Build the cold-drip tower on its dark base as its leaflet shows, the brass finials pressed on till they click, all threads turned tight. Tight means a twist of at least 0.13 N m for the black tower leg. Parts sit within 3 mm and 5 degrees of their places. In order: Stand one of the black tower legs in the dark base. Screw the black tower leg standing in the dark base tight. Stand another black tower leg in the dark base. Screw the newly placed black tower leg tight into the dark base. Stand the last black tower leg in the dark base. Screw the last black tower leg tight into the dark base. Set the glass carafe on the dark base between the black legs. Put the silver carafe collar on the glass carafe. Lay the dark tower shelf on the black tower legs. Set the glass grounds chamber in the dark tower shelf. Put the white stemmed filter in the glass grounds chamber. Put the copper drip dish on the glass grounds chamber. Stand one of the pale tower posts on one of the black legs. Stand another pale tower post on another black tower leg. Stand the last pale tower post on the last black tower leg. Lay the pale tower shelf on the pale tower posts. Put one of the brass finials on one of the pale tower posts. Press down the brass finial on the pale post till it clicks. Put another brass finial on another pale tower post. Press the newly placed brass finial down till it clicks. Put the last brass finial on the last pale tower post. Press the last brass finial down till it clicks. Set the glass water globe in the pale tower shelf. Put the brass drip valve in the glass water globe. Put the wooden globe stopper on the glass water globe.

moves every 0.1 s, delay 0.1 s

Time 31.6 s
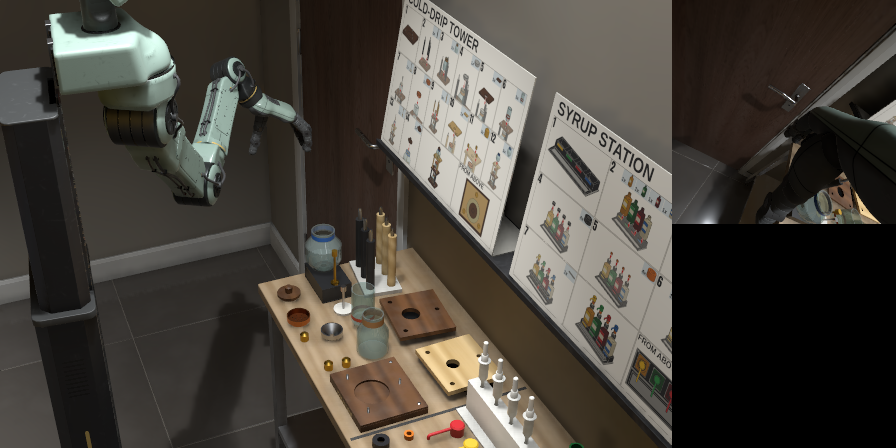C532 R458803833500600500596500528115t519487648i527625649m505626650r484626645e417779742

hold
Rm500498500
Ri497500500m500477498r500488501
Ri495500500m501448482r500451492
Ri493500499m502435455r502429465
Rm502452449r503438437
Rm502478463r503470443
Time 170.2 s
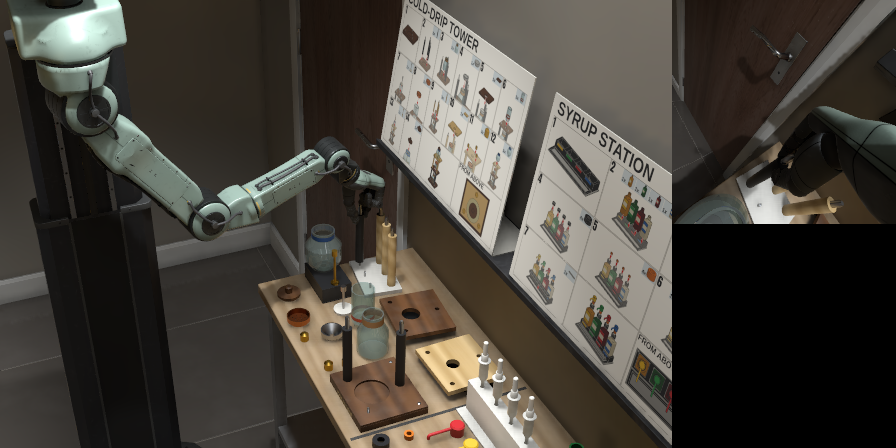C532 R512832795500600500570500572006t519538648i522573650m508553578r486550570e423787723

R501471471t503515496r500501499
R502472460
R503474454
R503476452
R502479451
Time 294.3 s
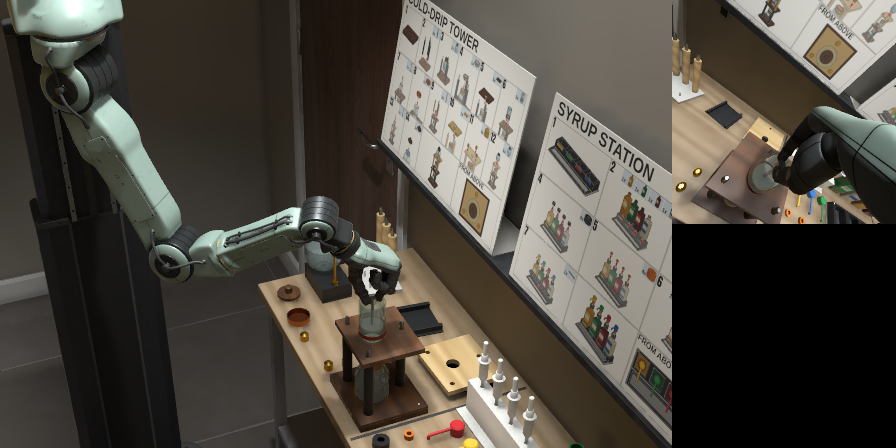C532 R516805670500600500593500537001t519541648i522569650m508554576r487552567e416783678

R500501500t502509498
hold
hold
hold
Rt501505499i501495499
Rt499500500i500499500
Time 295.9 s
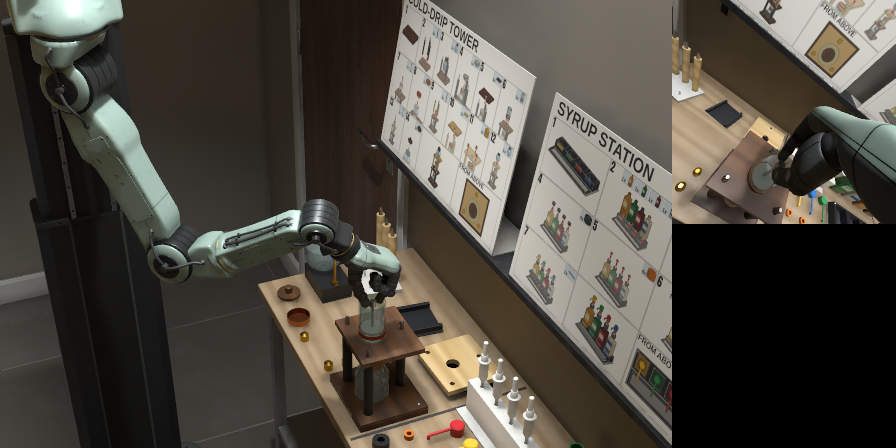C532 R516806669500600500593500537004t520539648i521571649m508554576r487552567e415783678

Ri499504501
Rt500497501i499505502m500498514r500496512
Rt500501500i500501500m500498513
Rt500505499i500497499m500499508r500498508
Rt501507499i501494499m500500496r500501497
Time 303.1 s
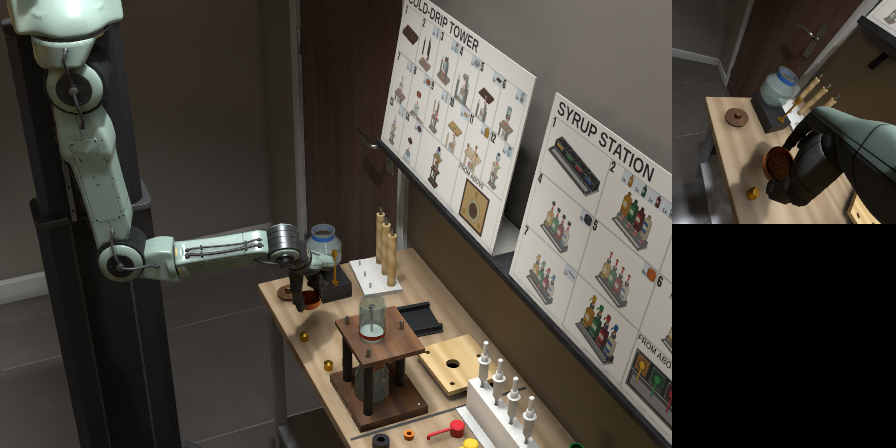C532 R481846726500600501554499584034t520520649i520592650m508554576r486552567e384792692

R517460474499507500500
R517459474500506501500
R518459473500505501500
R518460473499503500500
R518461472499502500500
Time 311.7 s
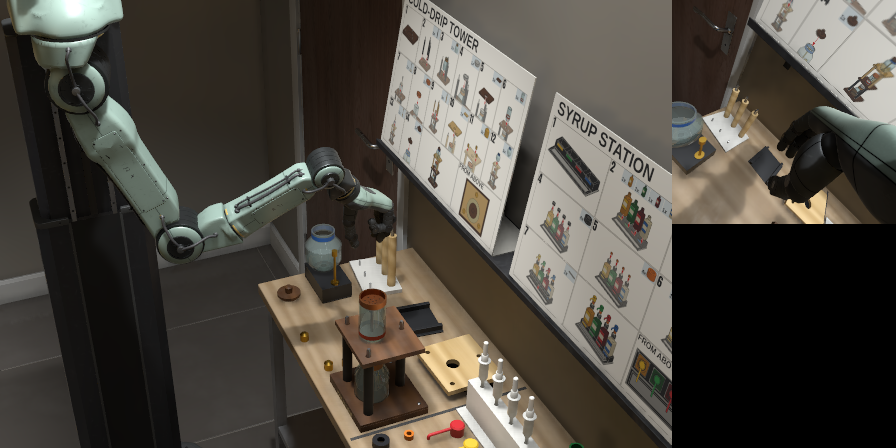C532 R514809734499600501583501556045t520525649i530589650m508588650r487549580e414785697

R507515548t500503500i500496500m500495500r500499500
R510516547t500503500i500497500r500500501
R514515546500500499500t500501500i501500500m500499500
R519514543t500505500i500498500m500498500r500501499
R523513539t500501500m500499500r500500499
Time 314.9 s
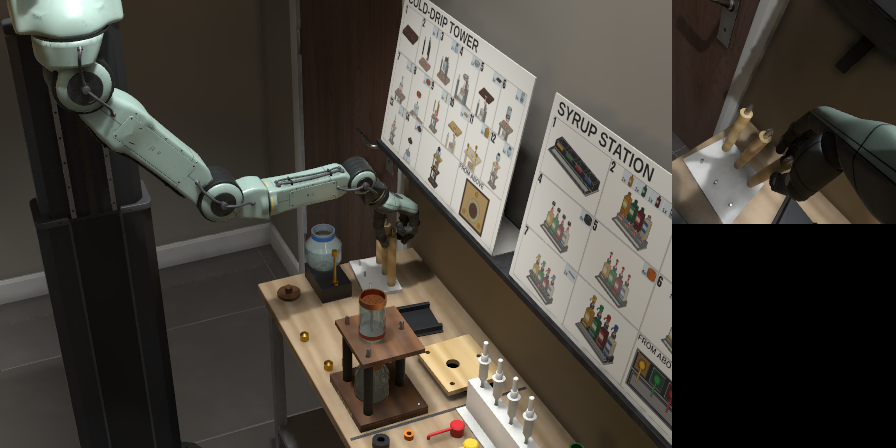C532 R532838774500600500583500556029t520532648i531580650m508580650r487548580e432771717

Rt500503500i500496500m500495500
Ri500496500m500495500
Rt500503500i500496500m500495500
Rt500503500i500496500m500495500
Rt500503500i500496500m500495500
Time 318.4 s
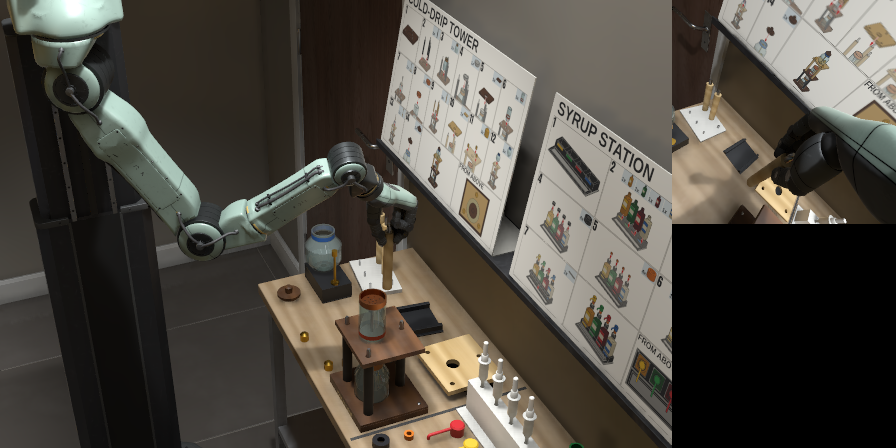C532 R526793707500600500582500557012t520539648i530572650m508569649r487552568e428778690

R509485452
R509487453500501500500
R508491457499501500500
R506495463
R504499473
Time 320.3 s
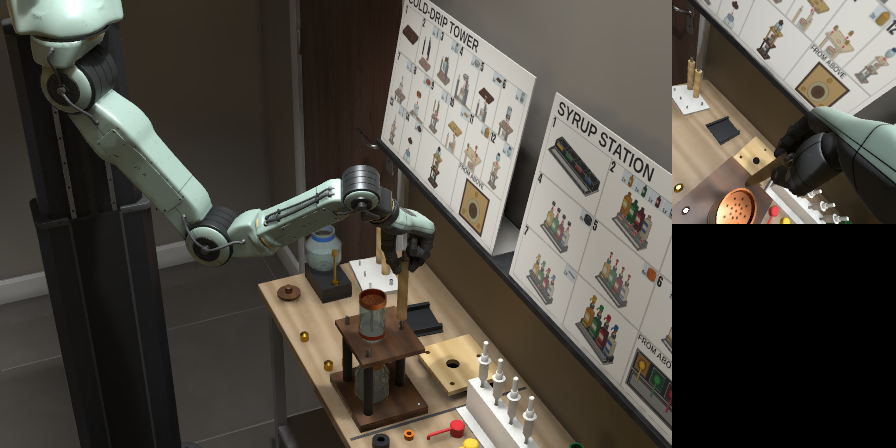C532 R532789675500600500583500556013t520539648i530572650m508569649r487552568e436771675

R500505500
R500505500
R500505500
R499505500
R499506499
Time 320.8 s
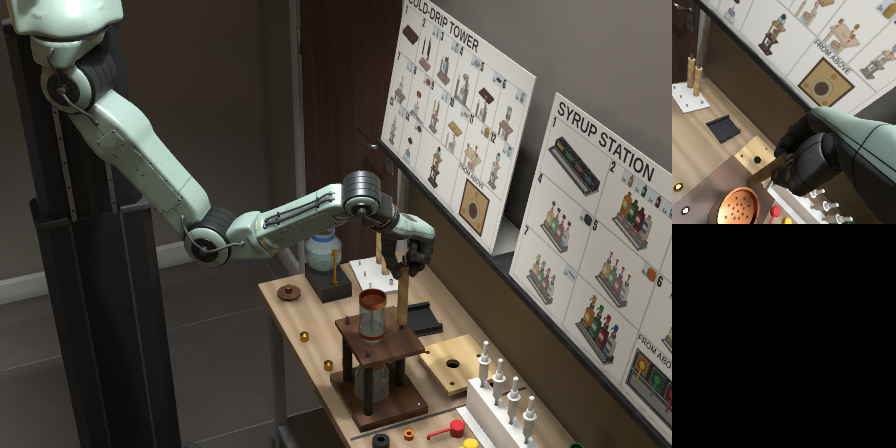C532 R532792676500600500583500556012t520539648i530572650m508569649r487552568e435771675

R499506499
R499505499
R498505499
R499504499
hold
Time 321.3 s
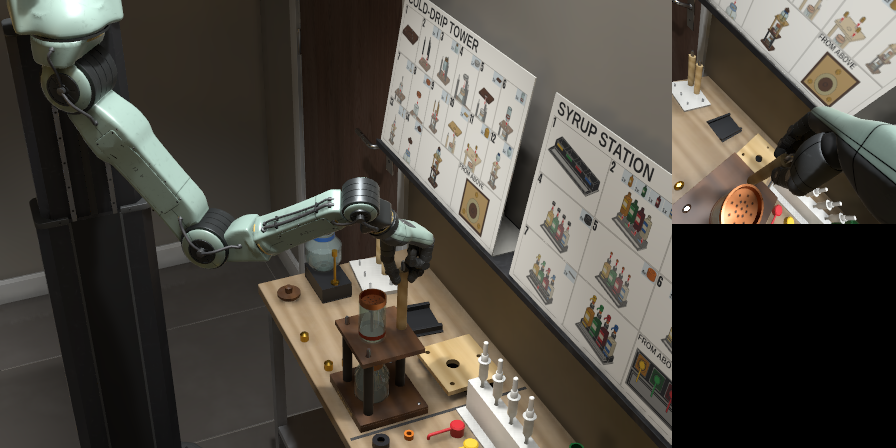C532 R532795675500600500583500556013t520538648i530571650m508569649r487552568e433772675

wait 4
R499500500t501509498i499495499m500497499
Rt500502500i500499500m500499500
Rt500499500i500501500m500501500
hold
Rt500499500i500501500m500501500
Ri500501500m500502500
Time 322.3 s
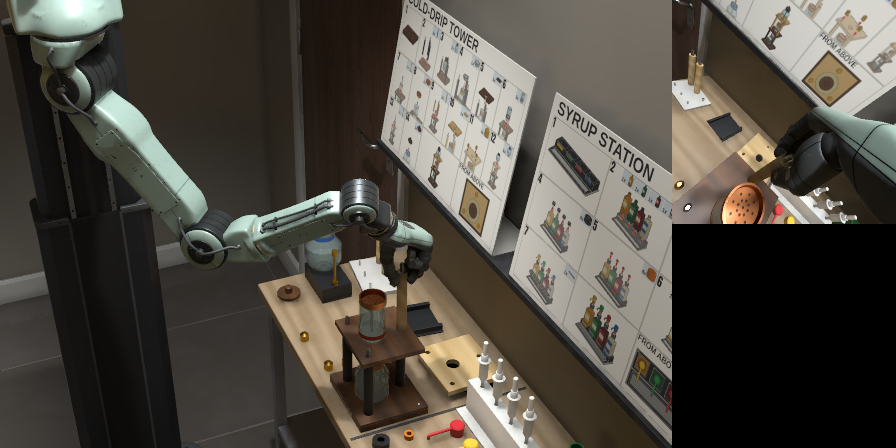C532 R532796675500600500583500556016t520536649i531573650m508570650r487552568e433773675

Rt500496500i500504500m500505500
Rt500494500i500508500m500511500r500498505
Rt500495500i500506500m500509500r500497508
Rt500498500r500497508
Rt500501500m500501500r500499506
Rr500499504
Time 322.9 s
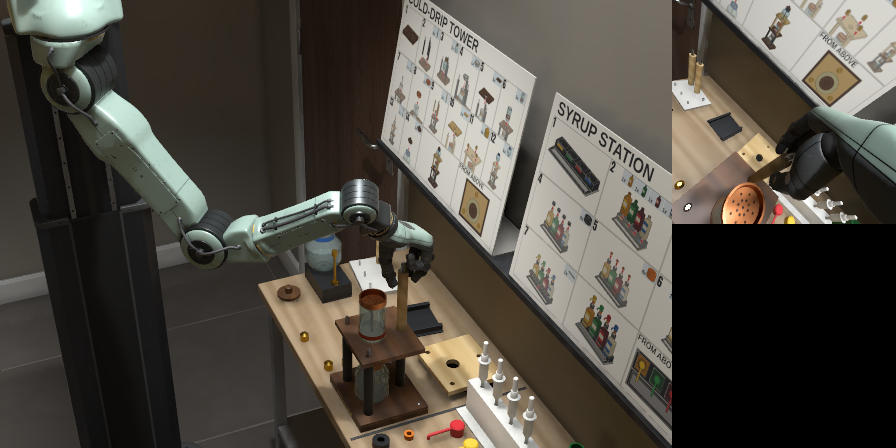C532 R532796675500600500583500556030t520531649i531580650m508580650r487549575e433773675

Rr500500503
hold
Rr500500501
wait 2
R500491500t500498500i500502500m500502500
R500482500t500497500i500503500m500503500
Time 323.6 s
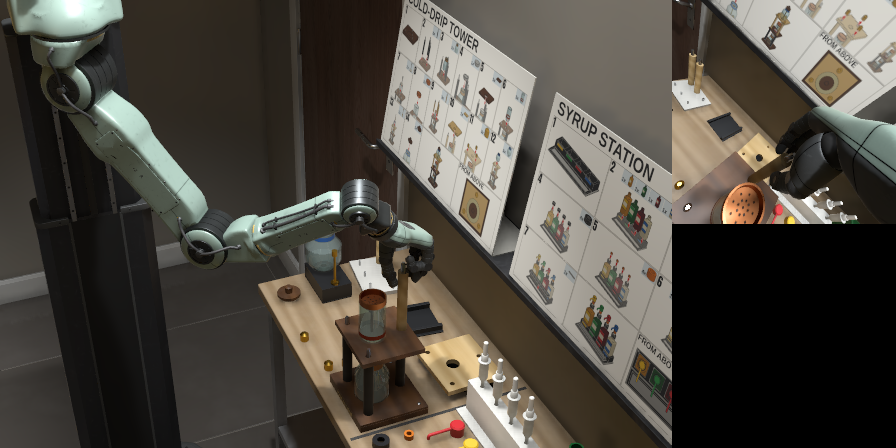C532 R532796675500600500583500556029t520532649i531580650m508580650r487548579e433773675

R500476500
R500475500
R500476501
R499479505501502500500
R497487516501505501500
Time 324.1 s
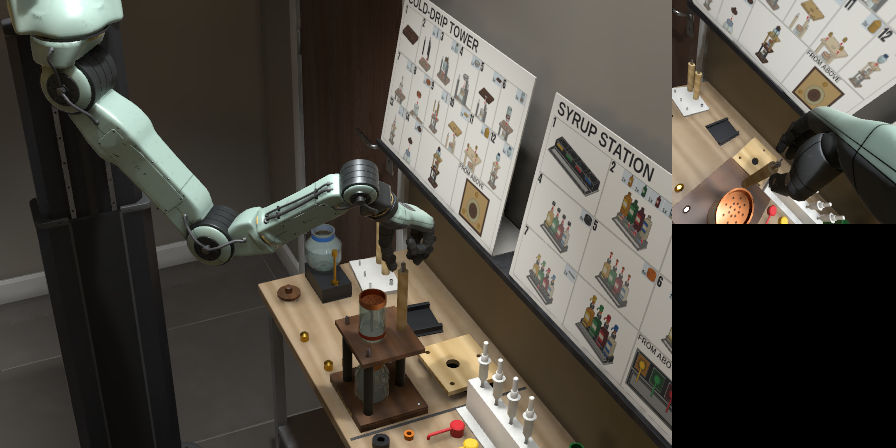C532 R532784675500600499583500556035t520529649i531583650m508583650r487548580e437769674

R494496529501506501500
R490504541500507500500
R487510548500507500500
R485514551500506500500
R486516550500504500500
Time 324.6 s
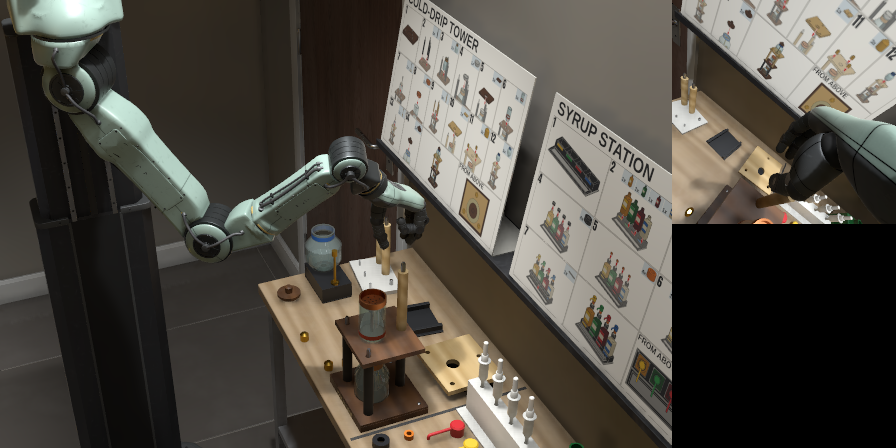C532 R527783693500600501589500546035t520529649i531583650m508583650r487548580e433774683

R487518548500503500500
R487519548500503500500
R487520549500502500500
R488520549500501500500
R490520549500501500500
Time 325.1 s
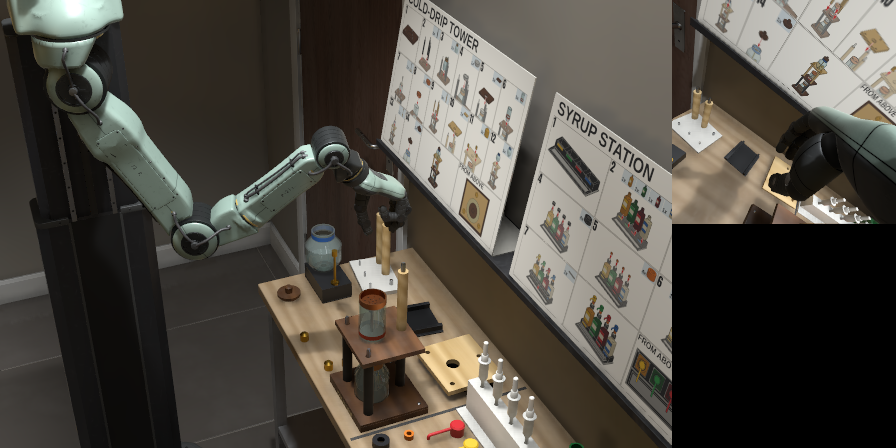C532 R520793720500600500592500540035t520529649i531583650m508583650r487548580e422781696

R491521549500501499500
R492522549
R493522548500500500500
R496522548500500500500
R499522549500500499500
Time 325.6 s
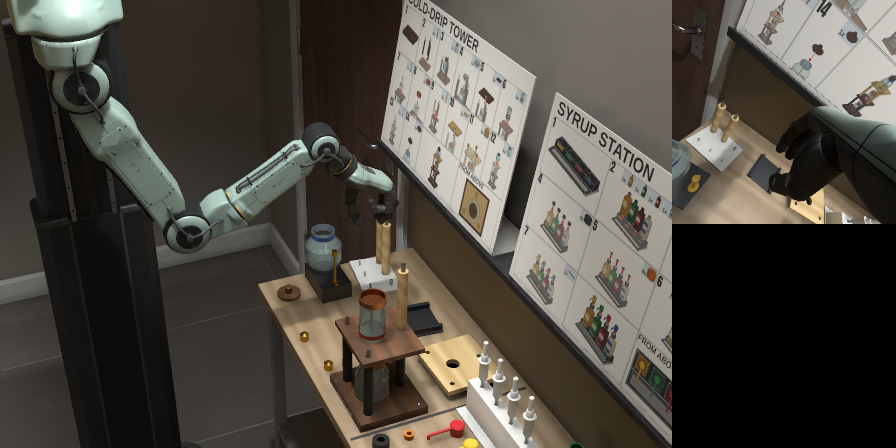C532 R515805747500600499592501538035t520529649i531583650m508583650r487548580e415783706

R502523549
R505522548
R512521546
R518520543
R522516534
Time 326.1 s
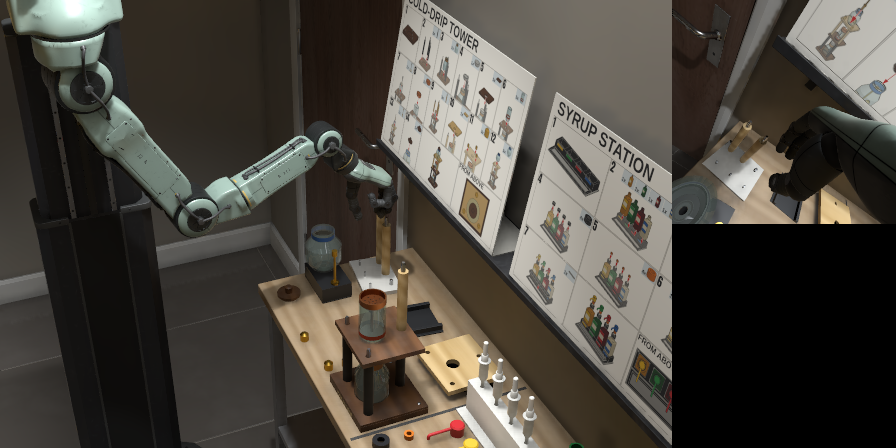C532 R517817774500600498592501538035t520529649i531583650m508583650r487548580e419779717

R524512523502501500500
R520509513
R513506505
R506502500
hold
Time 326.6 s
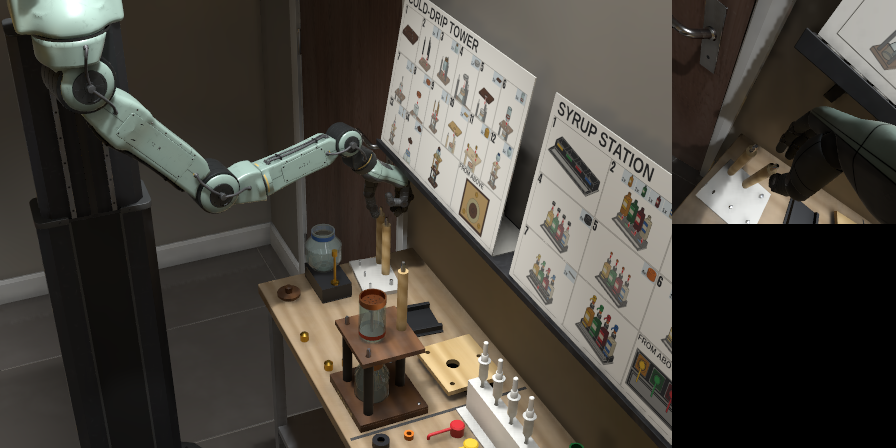C532 R528825786499600499593501537035t520529649i531583650m508583650r487548580e429770725

R501499499
hold
hold
hold
hold
R500506500
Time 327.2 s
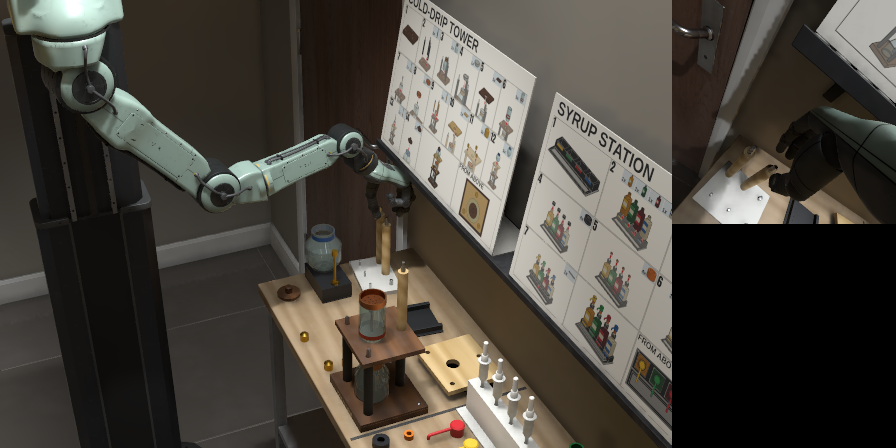C532 R528824786500600500593500537035t520529649i531583650m508583650r487548580e429770725

R501512501
R501515501
R500517501
R500518500
R500517500
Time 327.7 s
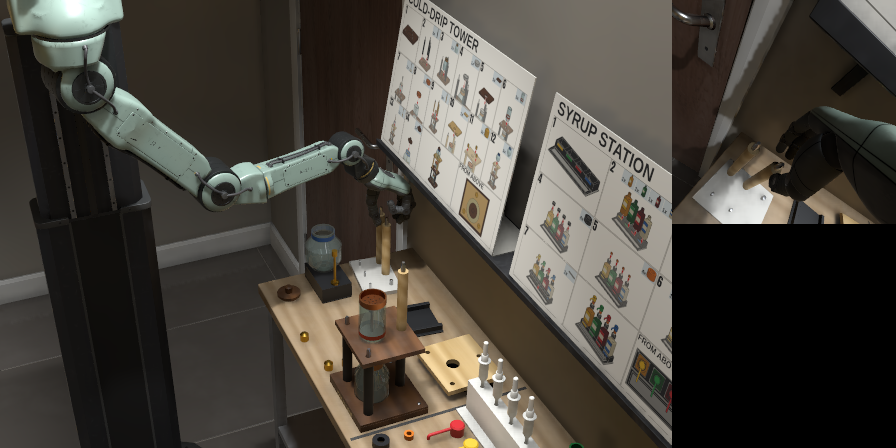C532 R529831786499600500593501537035t520529649i531583650m508583650r487548580e430770725

R499514499
R499510500
R500505500
hold
hold
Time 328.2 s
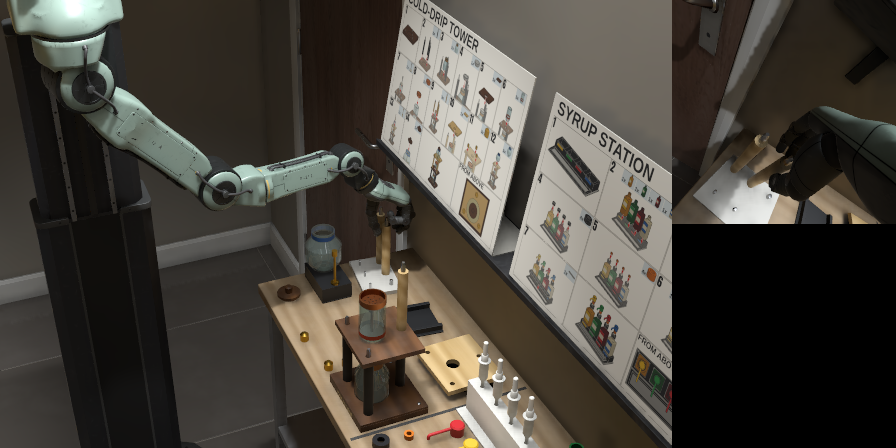C532 R529838786500600500593500537035t520529649i531583650m508583650r487548580e430769726

Rt500504500i500498500m500498500
Rt500507500i500495500m500495500
Ri500495500
Rt500506500i500494500m500495500
Rt500505500i500494500m500495500
Rt500505500i500494500m500495500
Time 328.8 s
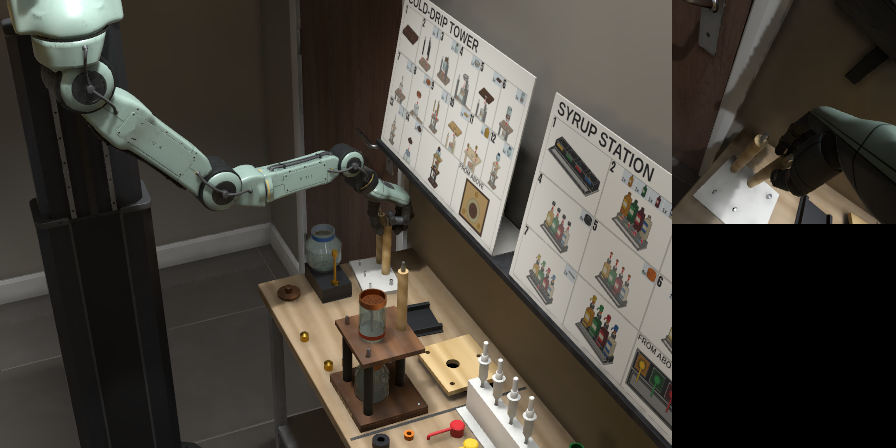C532 R529838786500600500593500537022t520537649i531577650m508578650r487548580e430769726

Rt500505500i500494500m500495500
Rt500501500i500499500m500495500
Rt500502499i500498499m500499500
Rt500508498i499496499m500498499r500500499
R500501500t501514496i499493498m500496498r500500496
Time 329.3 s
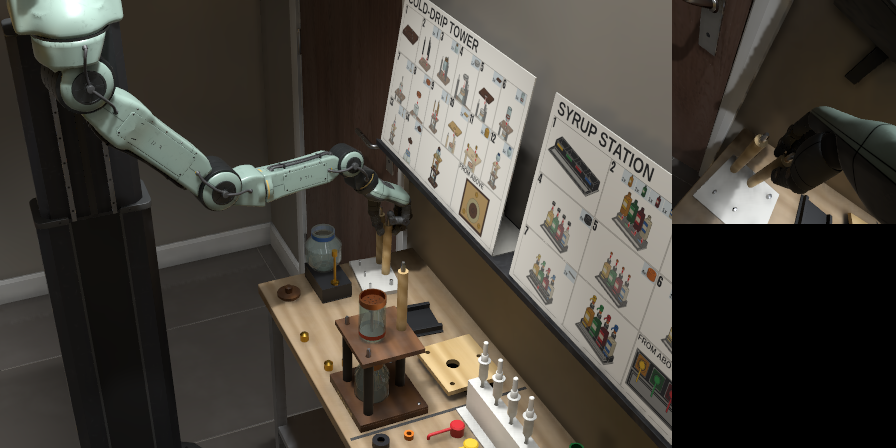C532 R529838786500600500593500537016t520538649i531573650m508573650r487548580e430769726

hold
Ri499493498m499495498r500500496
Rr500500497
Rr500500497
Rm500495498r500500497
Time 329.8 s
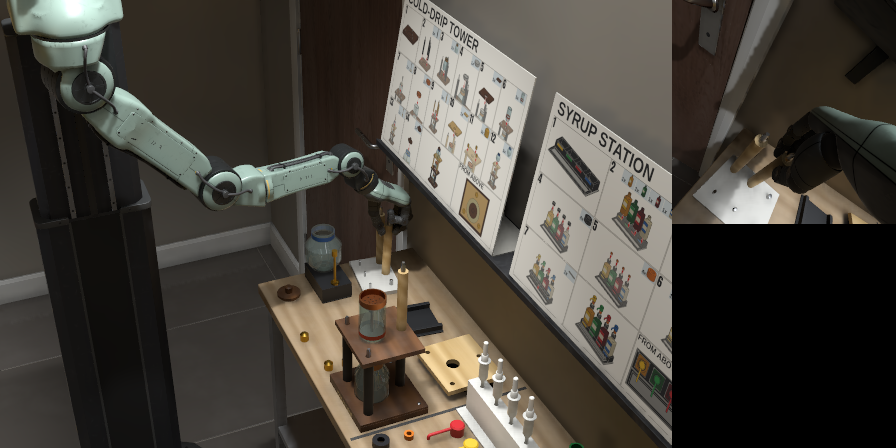C532 R529838786500600500593500537013t519541649i531572650m508573650r487548574e430769726

Rr500501497
R499499500
R500491500r500501497
R500483499
R499480495
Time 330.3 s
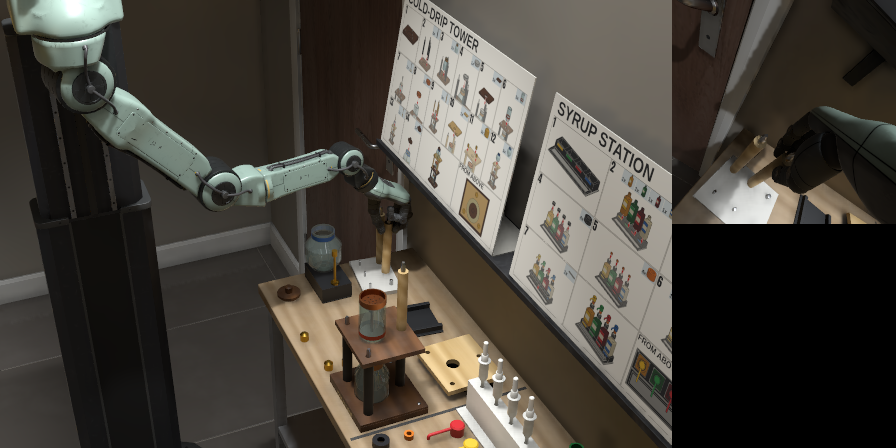C532 R529835786500600500593500537013t519540649i531572650m508573650r487550570e430769725

R496480489500501500500r500501498
R493478477500502500500t502513497i498493498r500502499
R489478465500503500500t502514495i498492497m500494497
R486477458500504500500t502516495i498491497m500493497
R485476455499503501500
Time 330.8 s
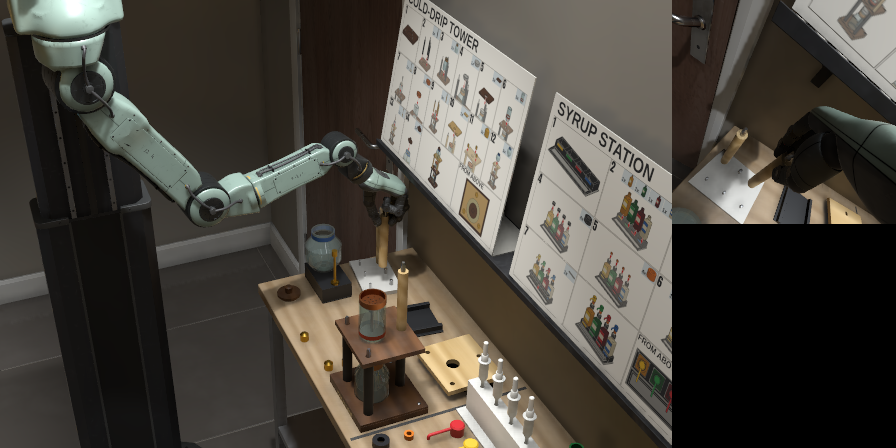C532 R525823774501600501594499534013t519541649i531572650m508572650r487551568e424776719

R485477453499503501500r500500499
R486477453
R486478453499502501500
R486477453
R486477453499502501500
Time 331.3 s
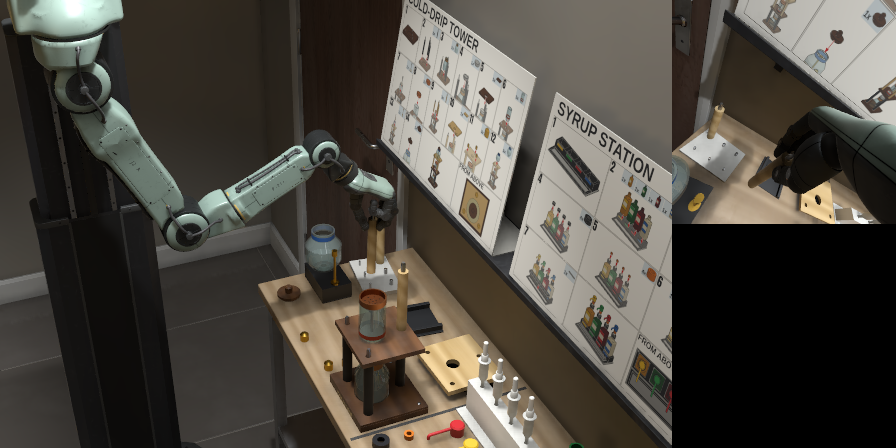C532 R516810749501600500596499529012t519541649i531572650m508572649r487551567e414783707

R487477453
R488478452500502501500
R489479451500503501500
R491479451499505501500
R492481450499506501500
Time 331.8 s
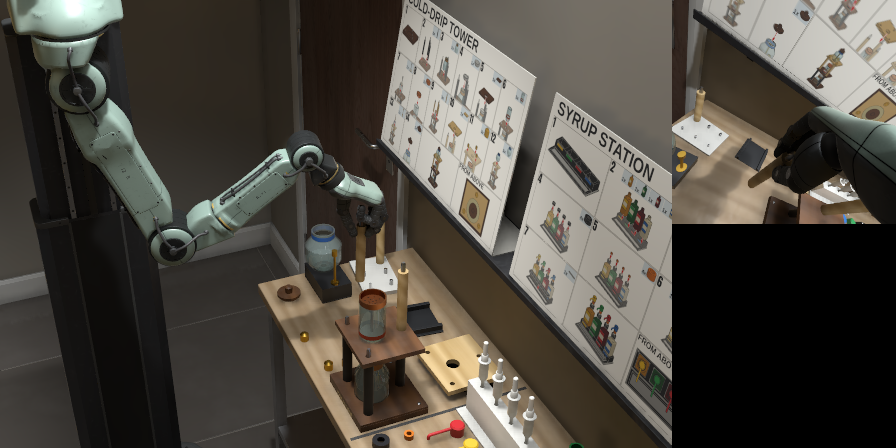C532 R510798722501600501597499525012t519541649i531572650m508572649r487551567e409786698

R492483449499508501500
R492484449499510501500
R493485449499510501500
R493487450499510501500
R493491456499510501500
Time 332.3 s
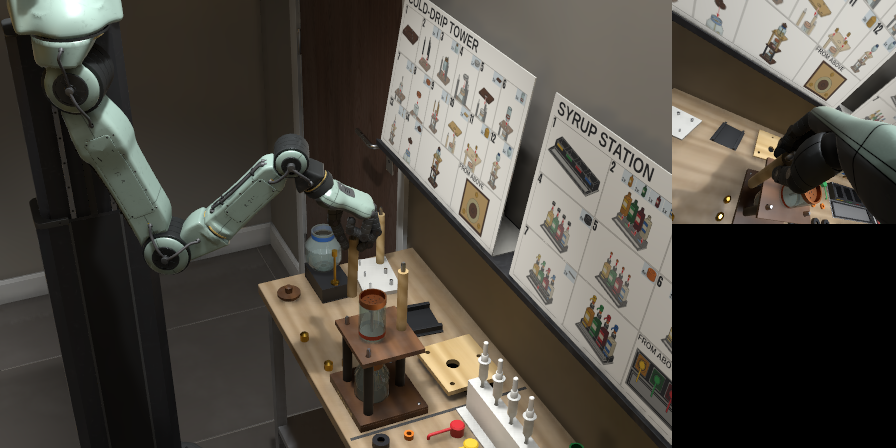C532 R506790698501600500599499511012t519541649i531572650m508572649r487551567e409787691

R494495463499509501500
R496499474499506501500
R498501484500504500500
R499502493
R500501498499501500500
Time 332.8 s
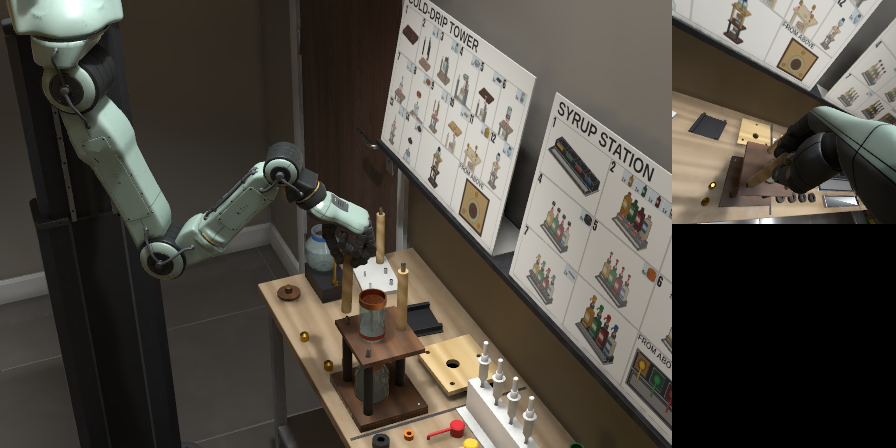C532 R503788680500600501600500497012t519541649i531572650m508572649r487551567e409787686

hold
hold
hold
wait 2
R499500500500500499500
R497502499501500497500
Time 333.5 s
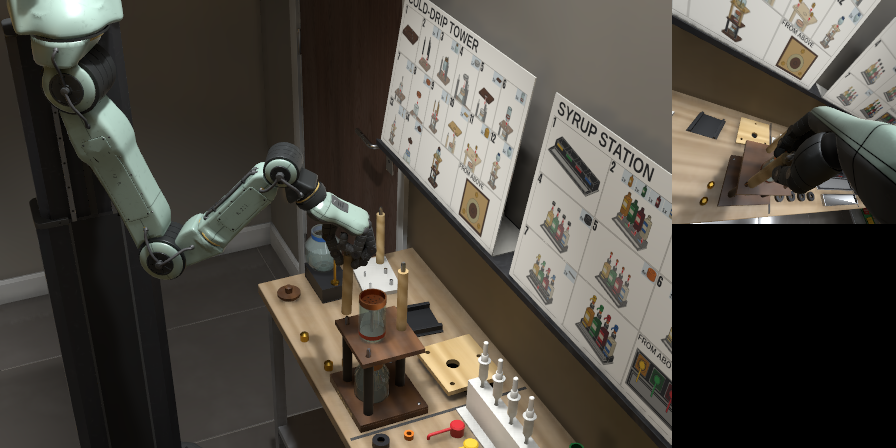C532 R503788680500600500600500496012t519541649i531572650m508572649r487551567e408787686

R496504499501500497500
R497505499501500498500
R499505500
R500505500
R500506500
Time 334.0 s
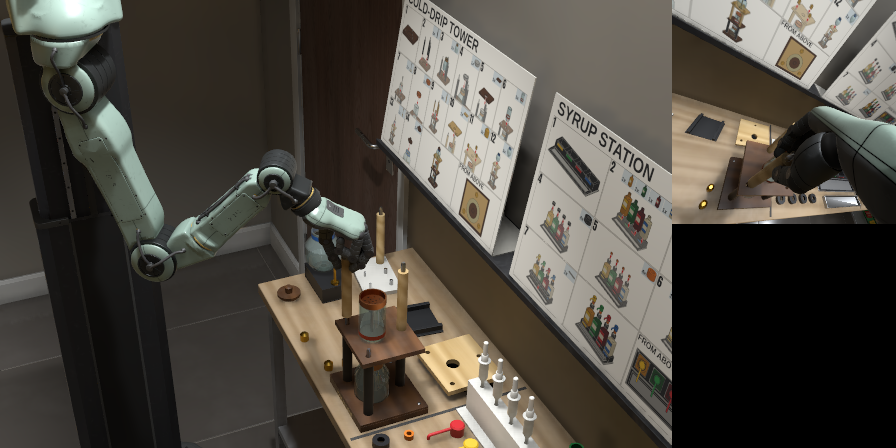C532 R502790679504600501600496496012t519541649i531572650m508572649r487551567e404788686

R500506500
R500505500
R499505500
R499506500
R500506500
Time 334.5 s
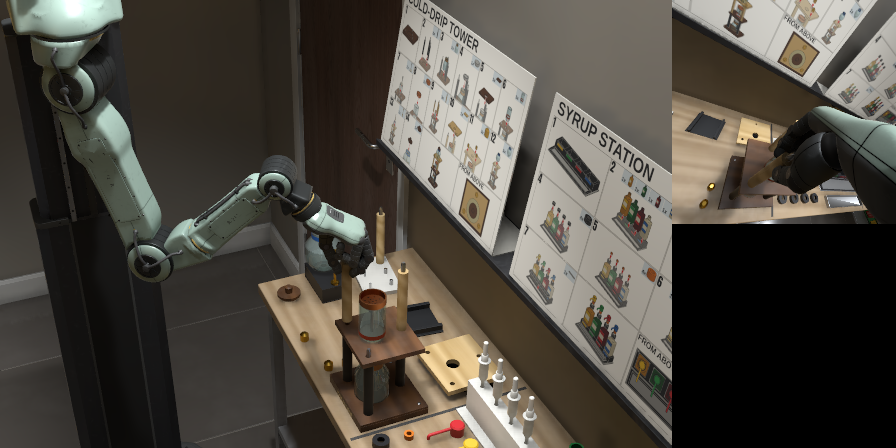C532 R502793679504600501600496496012t519541649i531572650m508572649r487551567e402789687

R500505500
R500504500
R500503500
hold
hold
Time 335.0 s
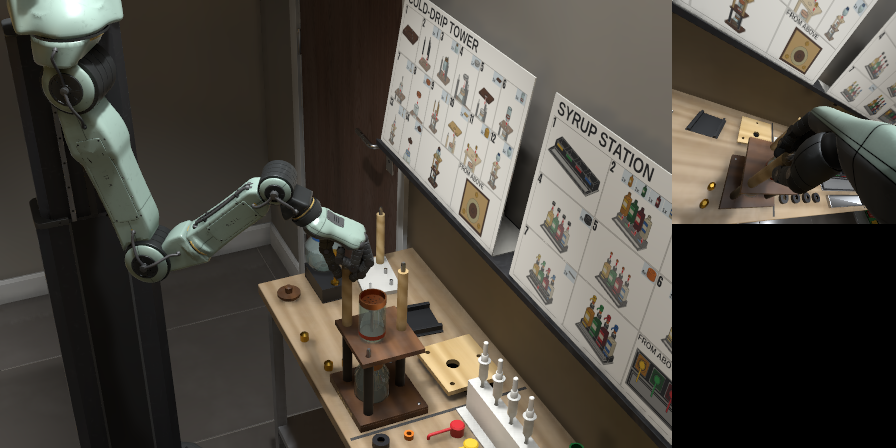C532 R502796679504600501600496496012t519541649i531572650m508572649r487551567e400789687

hold
Rt503516495i498490497
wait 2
Rt501508498i499495499m500496499
Rt499500500i500500499m500500501
Rt500499500i500501500m500501500
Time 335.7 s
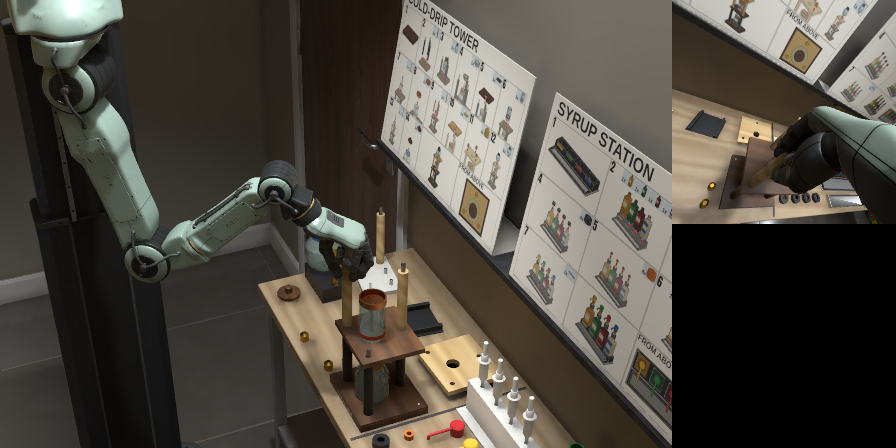C532 R502796679504600501600496496013t520540649i531572651m508572650r487551567e400789687

hold
Rt500500499i500501500m500501499
Rt500499500i500501500m500501500
Rt500495500i500505500m500505500r500500501
Rt500492500i499507500m500508500r500498506
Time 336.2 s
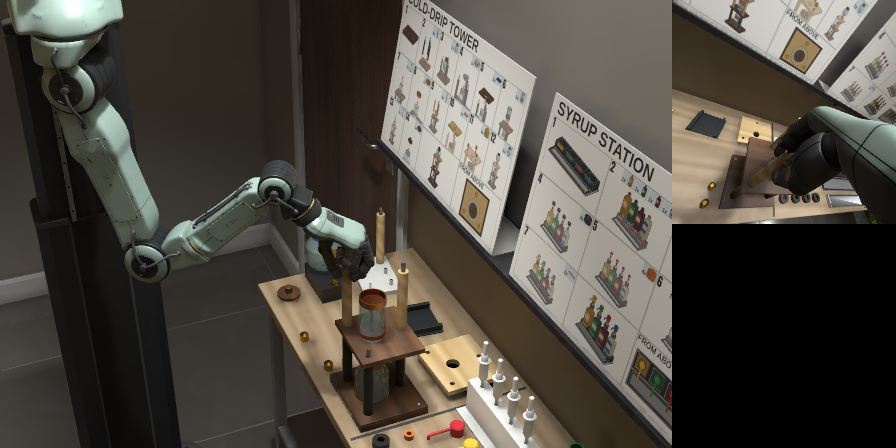C532 R502796679504600501600496496018t519538649i531575650m508574650r487551567e400789687

Rt500494500i500505500m500506500r500497508
Rt500497500m500502500r500497508
Rr500499507
hold
Rr500500503
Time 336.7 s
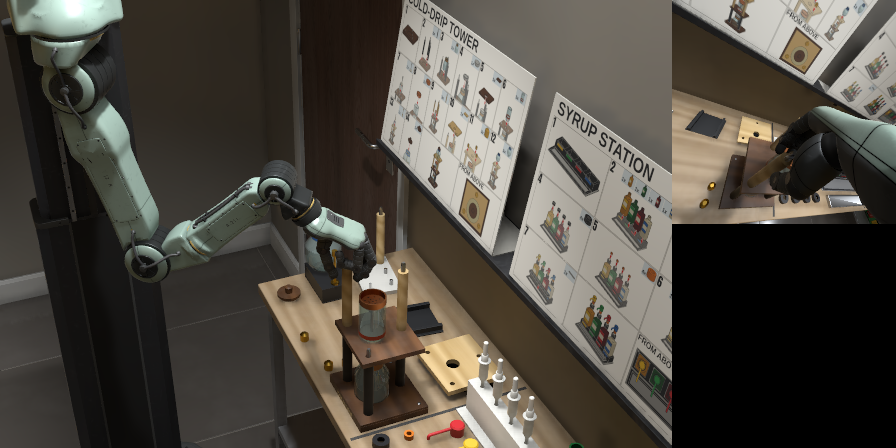C532 R502796679504600501600496496030t519531649i531580650m508580650r487548577e400789687

hold
Rr500500501
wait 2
R500491500t500498500i500503500m500503500
R500482500
R500477500
R500476500
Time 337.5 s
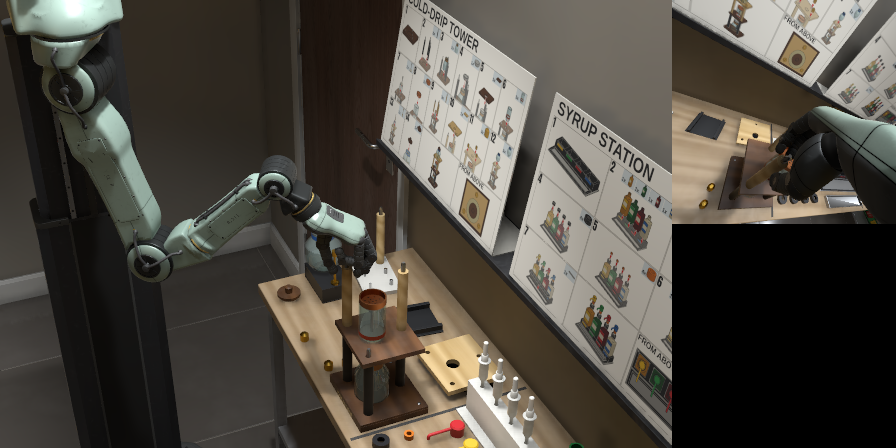C532 R502792679504600501600496496033t519530649i531582650m508582650r487548580e402789687

R501477500
R502479502
R504485509500499501500
R505493519501499502500
R500501532501497501500
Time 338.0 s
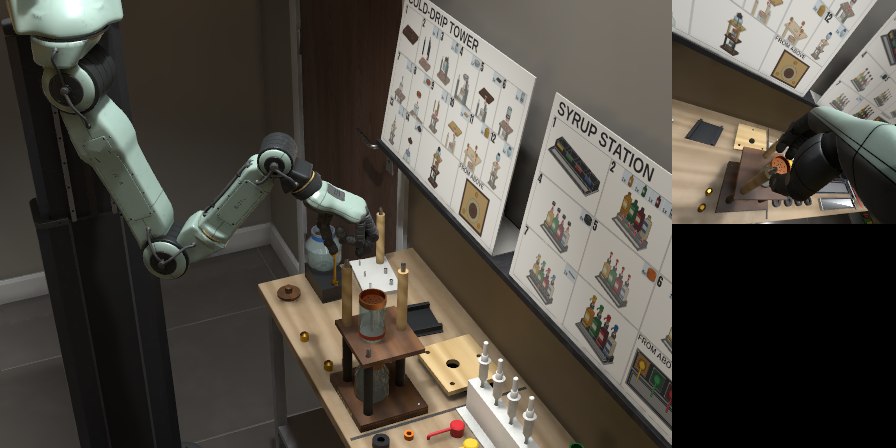C532 R503781681503600501600497497035t519529649i531583650m508583650r487548580e411786686

R493507542500496501500
R488512547500495501500
R486514549500494500500
R486516549500494500500
R488517548500494500500
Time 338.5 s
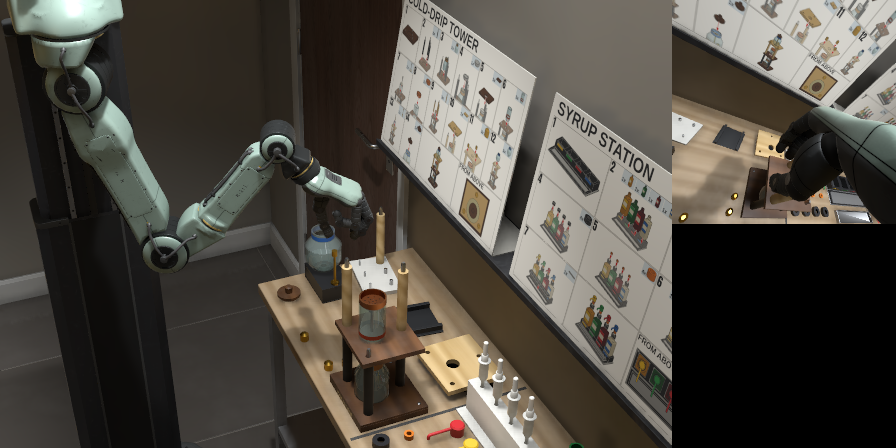C532 R499785704501600501600498505035t519529649i531583650m508583650r487548580e406788693

R489517547500494501500
R489518548500494501500
R491518548500494500500
R493518548500494500500
R495518549500494500500
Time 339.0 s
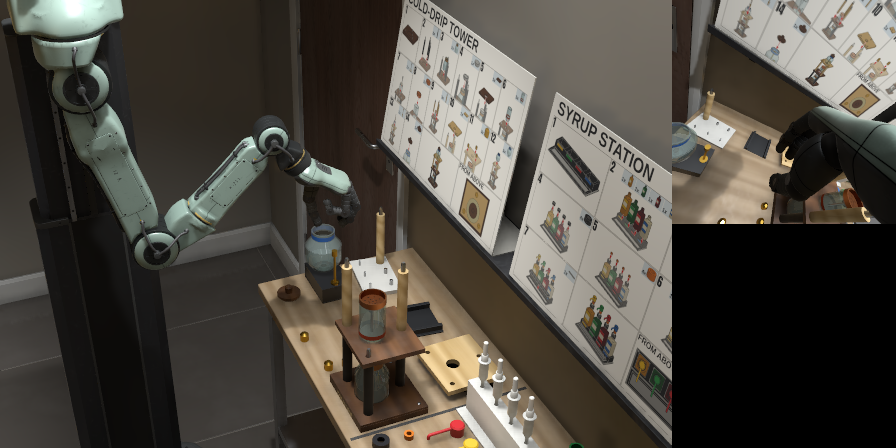C532 R493795731501600500599499516035t519529649i531583650m508583650r487548580e398789699

R498519549500494500500
R501520548501495500500
R504519548501495500500
R509518548501494500500
R513519547501495499500
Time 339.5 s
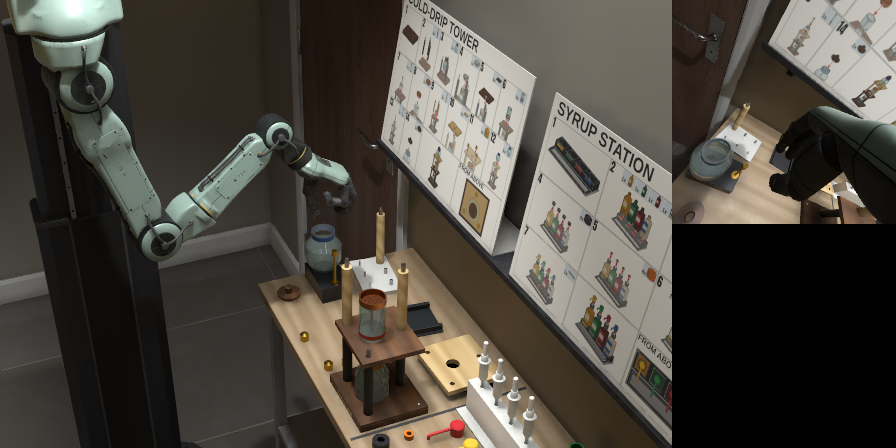C532 R492805758500600499597500526035t519529649i531583650m508583650r487548580e399788706

R518519545501496499500
R522518543501496500500
R528516541501496500500
R532515538501497499500
R535514532501497499500
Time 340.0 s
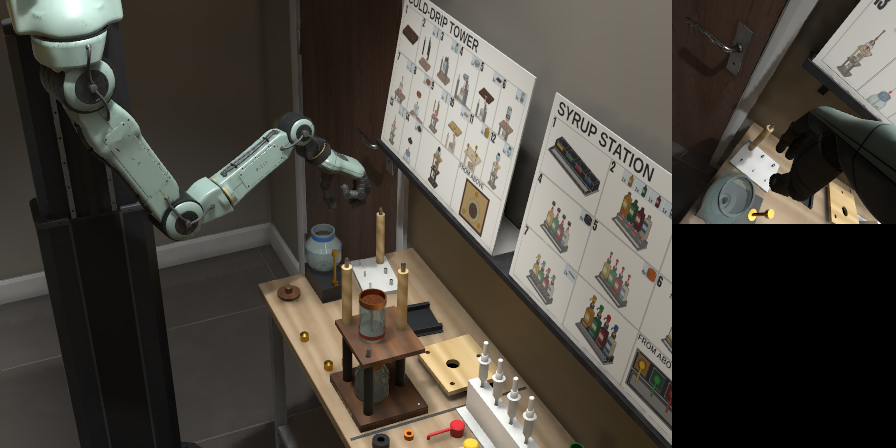C532 R502816783499600498594501534035t519529649i531583650m508583650r487548580e410782719

R536512527
R535510520502499499500
R532508515
R525506509
R517504504
